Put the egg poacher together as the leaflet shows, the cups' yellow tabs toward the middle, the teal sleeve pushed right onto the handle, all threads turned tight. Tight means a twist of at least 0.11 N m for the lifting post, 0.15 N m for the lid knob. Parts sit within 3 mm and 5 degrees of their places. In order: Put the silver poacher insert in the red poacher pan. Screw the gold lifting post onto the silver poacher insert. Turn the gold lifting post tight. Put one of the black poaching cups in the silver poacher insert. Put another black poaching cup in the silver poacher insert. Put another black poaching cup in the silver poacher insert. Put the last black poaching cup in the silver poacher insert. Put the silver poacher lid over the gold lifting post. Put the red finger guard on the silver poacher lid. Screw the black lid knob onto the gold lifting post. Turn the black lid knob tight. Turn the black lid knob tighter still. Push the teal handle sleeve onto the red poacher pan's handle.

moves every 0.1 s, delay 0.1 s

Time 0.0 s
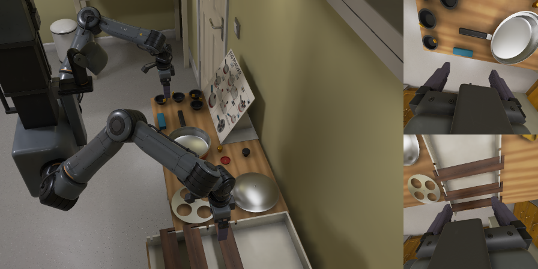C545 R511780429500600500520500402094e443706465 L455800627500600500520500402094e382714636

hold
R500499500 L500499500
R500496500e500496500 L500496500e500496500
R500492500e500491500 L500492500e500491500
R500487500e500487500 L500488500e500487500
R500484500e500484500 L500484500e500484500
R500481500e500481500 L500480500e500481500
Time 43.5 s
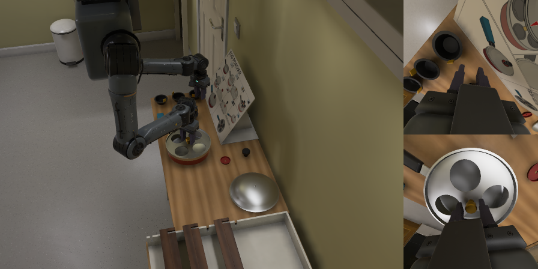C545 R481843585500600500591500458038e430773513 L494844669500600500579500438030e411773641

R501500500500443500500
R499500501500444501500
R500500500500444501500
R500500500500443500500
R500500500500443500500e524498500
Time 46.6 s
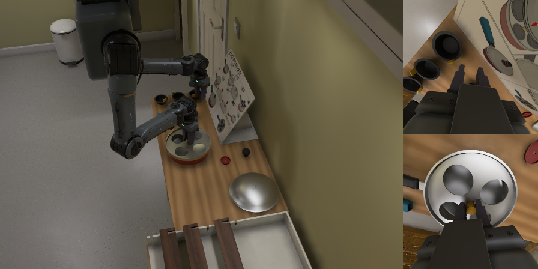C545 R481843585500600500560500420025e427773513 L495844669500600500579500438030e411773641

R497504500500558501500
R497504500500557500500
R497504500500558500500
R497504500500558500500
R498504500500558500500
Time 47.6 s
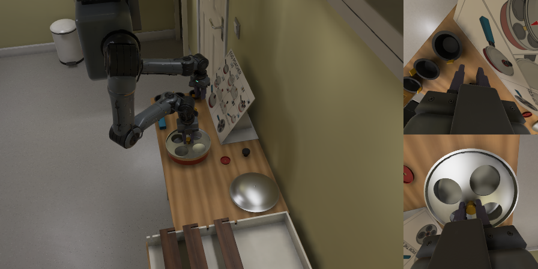C545 R481843585501600500400501496025e424773529 L494844669500600500579500438030e411773641

R499504500499557500500e493498512
R499504500499558500500e497499503
R499503500500555500500e497499503
R499503500500535500500
R499502500500513500500e498500502
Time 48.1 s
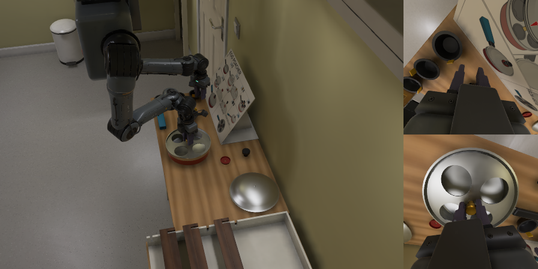C545 R481844585500600500447500585026e421771535 L494844669500600500579500438030e411773641

hold
hold
R500499499
R500498499e505501493
R500497501500498500500e507502490
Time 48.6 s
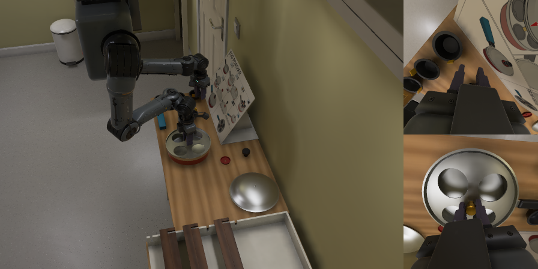C545 R480844585500600500457500590025e421772535 L494844669500600500579500438030e411774641

R501498500500495500500e506502491
R500501500500496500500e501501496
R500503500500498500517
hold
hold
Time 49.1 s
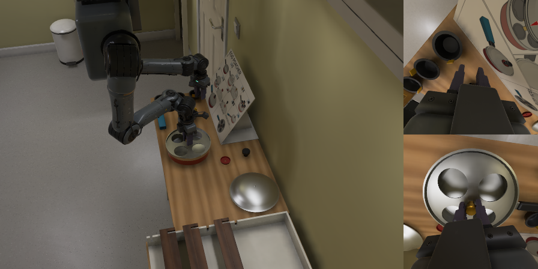C545 R481844585500600500453500588025e422772532 L494844669500600500579500438030e411774641

hold
hold
hold
R501489500e517503485 L498493494
R502476500500500500482e539505468 L495487485500501500500
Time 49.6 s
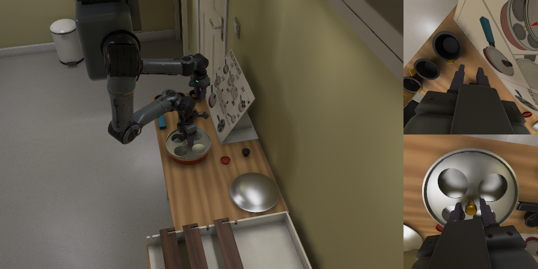C545 R480843585500600500452500588042e422772532 L494844669500600500579500438030e411774641

R506467497500497500500e557502456 L492491470500503500500
R508464492500493500500e555497455 L488500461500504500500
R518473481500485501500e530495465 L488505463499503500500
R529484474500477501500e504498480 L491507472499503500500
R536495471500471501500e488500493 L495507484
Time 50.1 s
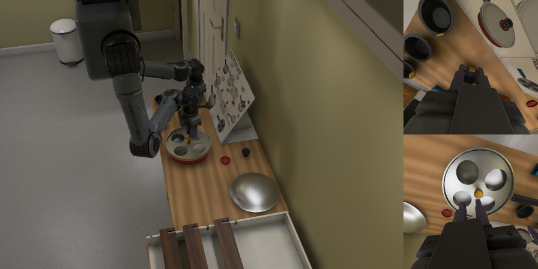C545 R487828579500600500438500579024e445772512 L489842652500600500575500434030e402773640

R539503468500467500500e481502504 L498506493
R538508467500464500500 L500504498
R538509467500462500500
R539508467500460499500
R539508467500459499500
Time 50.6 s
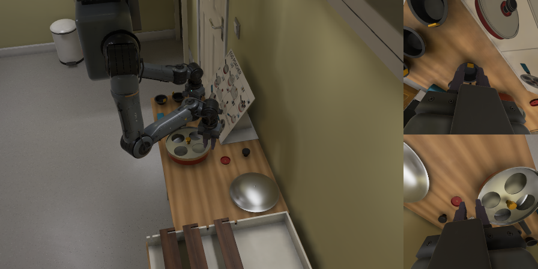C545 R507830561499600500403499524024e437773515 L488844649500600500575500433030e401773639

R540508467500459499500
R540507468500458499500
R539507468500459500500
R539508467500460500500
R539507467500462499500
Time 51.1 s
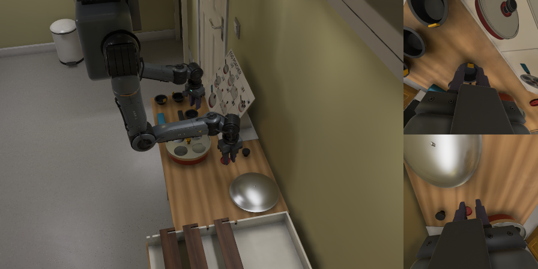C545 R529834543499600500414500448024e440773524 L488844649500600500575500433030e401773639

R538507468500464499500
R539508468500467500500
R537507469500472500500
R530507475500479499500
R521509482500486499500
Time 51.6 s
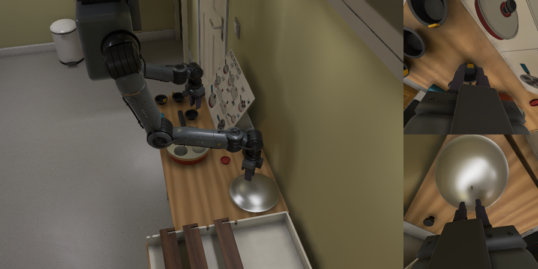C545 R549839525500600500460500408024e458770524 L488844649500600500575500433030e401773639

R512508490500493500500 L499500501
R506506495
hold
R500501500500500499500
hold
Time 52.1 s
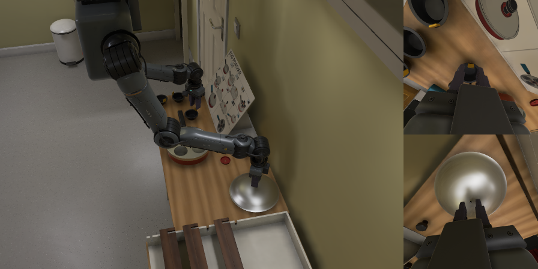C545 R554842521500600501469500405024e465768522 L488844650500600500575500433030e401773639

hold
L500507500
L500514500
L500516499
L500513499
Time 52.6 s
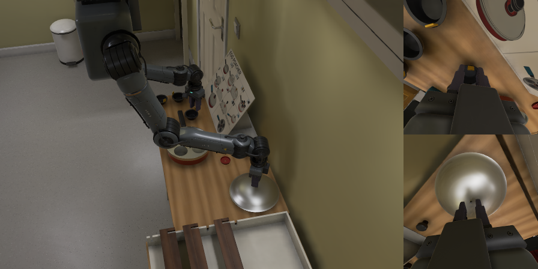C545 R554842521500600501469501405024e465768522 L488848650500600500575500433030e401773638

hold
hold
L500500501
L500501500500500500482
L500500500
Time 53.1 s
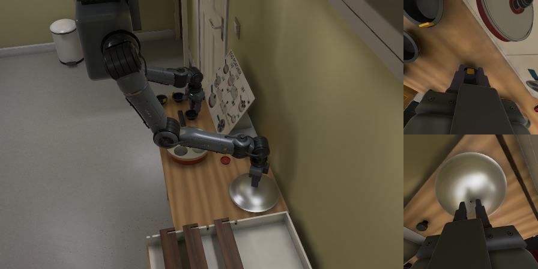C545 R554842521500600501469501405024e465768522 L488851650500600500575500433030e402773637

hold
hold
hold
hold
L500493500
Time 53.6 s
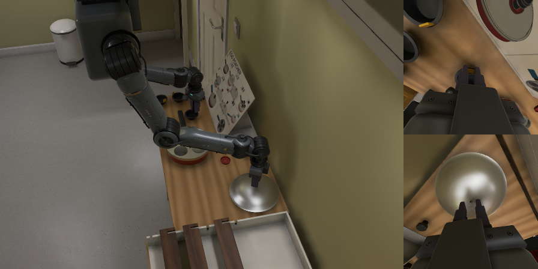C545 R554842521500600501469501405024e465768522 L488851649500600500575500433016e402773637

L500481500500500500496
L500468499
L499457495500499500500
L498455484
L496462469500499500500
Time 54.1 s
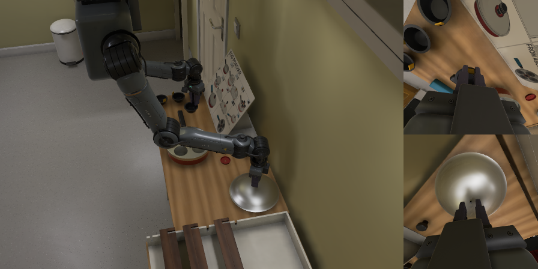C545 R554842521500600501469501405024e465768522 L488835648501600500575500434016e399773642

L494473457500498501500
L493483451500497501500
R500500500 L493489448499497500500
L492493446499497500500
L492495446499497500500
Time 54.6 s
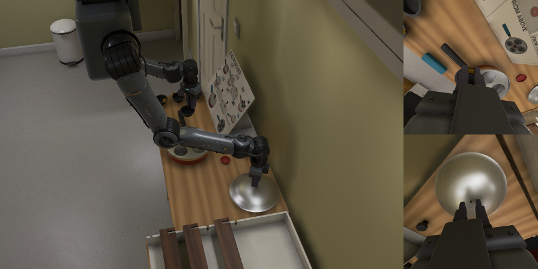C545 R554842521500600501469501405024e465768522 L484823623500600500578500437016e401772654

L493496447500497500500
L493498446500496500500
L493502446499496500500
L493509448499497500500
L493516451499498500500
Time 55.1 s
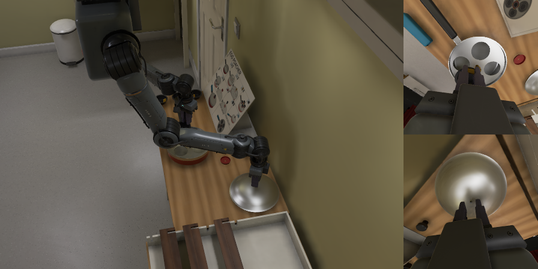C545 R554842521500600500469501405024e465768522 L479823594500600500582500443016e412773652

L494523461499498500500
L496528475
L498525488500499500500
L499516496
L500508499
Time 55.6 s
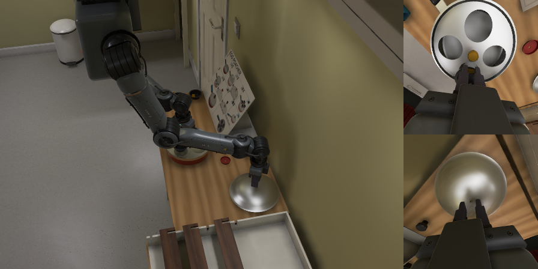C545 R554842521500600501469501405024e465768522 L476836579500600500584500445016e413773639

hold
hold
hold
L500509501
L501518501
L500518500
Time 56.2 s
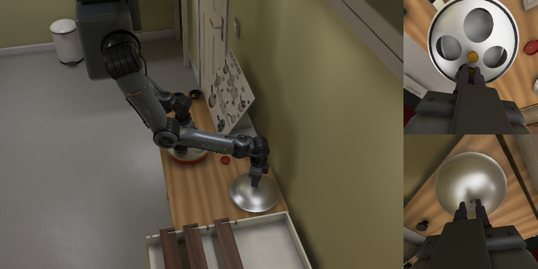C545 R554842521500600501469501405024e465768522 L477838579500600500584500445016e412773638

L500513499500500500511
L500507500
hold
hold
hold
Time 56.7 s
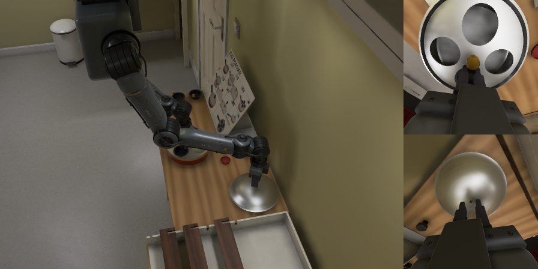C545 R554842521500600501469501405024e465768522 L477844579500600500584500445016e411773634

hold
hold
hold
L500487500
L500474501500500500504
L499465507500503500500
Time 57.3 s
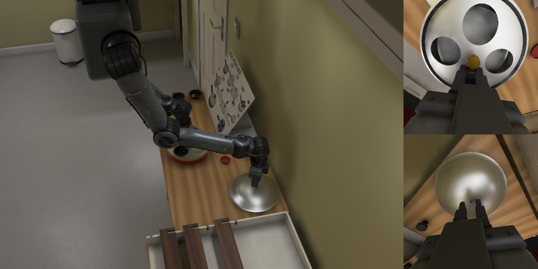C545 R554842521500600501469501405024e465768522 L477842578500600500584500445027e411773636

L497464515500506500500
L494474531500510500500
L491489545500515500500
L489500553500519501500
L490506554500521501500
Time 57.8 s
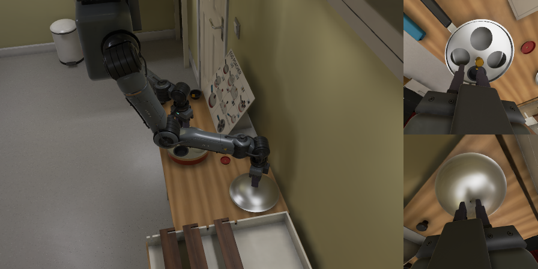C545 R554842521500600501469501405024e465768522 L474827591501600500574499433031e408773651

L490509553500523500500
L489510553501524499500
L490509553501524499500
L491509554500525500500
L490509553500526500500
